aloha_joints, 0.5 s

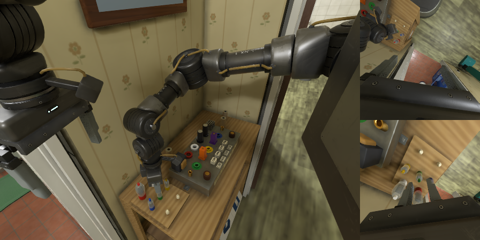R joints 79 15 -109 81 -67 -7 129, 530 -138 105, 0 0 -100, -47 88 0, 34. L joints 121 3 -111 78 -78 34 163, 558 62 453, 0 0 -100, 0 100 0, 110. Torso joints 876. Base. Camera 308 203 671, 26 -77 -58, -96 -28 -6
[2.116, 0.053, -1.938, 1.369, -1.362, 0.599, 2.847, 1.00, 1.385, 0.263, -1.896, 1.419, -1.174, -0.121, 2.243, 0.31, 0.876, 0.000, 0.000, 0.000]

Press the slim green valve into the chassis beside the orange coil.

[2.112, 0.056, -1.936, 1.375, -1.359, 0.593, 2.852, 1.00, 1.293, 0.221, -1.959, 1.266, -1.063, -0.129, 2.148, 0.31, 0.878, 0.000, 0.000, 0.000]
